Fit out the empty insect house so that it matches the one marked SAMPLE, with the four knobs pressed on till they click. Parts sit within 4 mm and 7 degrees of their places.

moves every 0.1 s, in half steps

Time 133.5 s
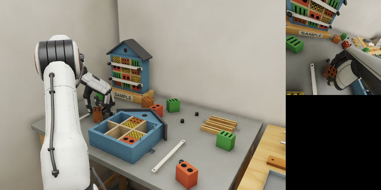C523 R445628506488599498597512519038t521535677i534595678m509594678r486557594l470556585e447540398

Rt500508498i500499499m500496498r500500498l500500499
Rt501514498i499497499m500493499r500500496l500500496
Rt501516497i499494498m499492498r500500496l501500496
Ri499493498r500500496l501501496
R501498497m499491497r500500496l501501496
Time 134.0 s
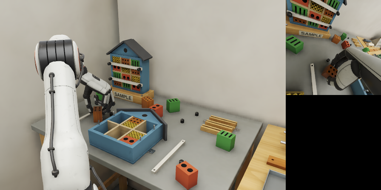C523 R445628506488599498597512519036t522537676i533595678m509593678r486557590l470556580e447540398

Rr500500496
Rr500501496l500501497
Rr500501496l500501497
hold
R501488497r499501496l500501497
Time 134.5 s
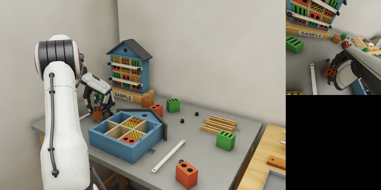C523 R445628506489599498597512519035t522537676i533595677m509593678r486557584l470558575e447540398

R501470497
R502444496
R507420493500498500500r500502498l500501499
R520408479500492500500
R539406462500484500500
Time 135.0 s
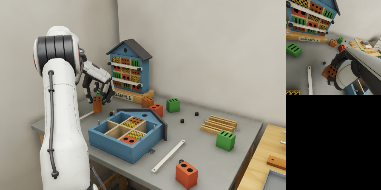C523 R447612505489599498597512522035t522537676i533595677m509593678r486559580l469559573e449535393

R559422444500476500500t500514497r499502499
R574450431500472500500
R581476424498468501500
R586490420500466500500
R587494417499466498500
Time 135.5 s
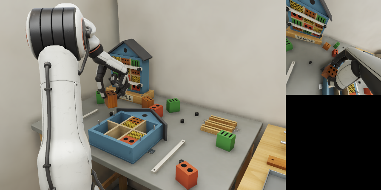C523 R467600486489599495587512548035t521537676i533594677m509593678r485561579l469559573e460519367

R586496416499466498500
R587498417500466500500
R588500416500466500500
R583502420499468498500
R573508429501472497500
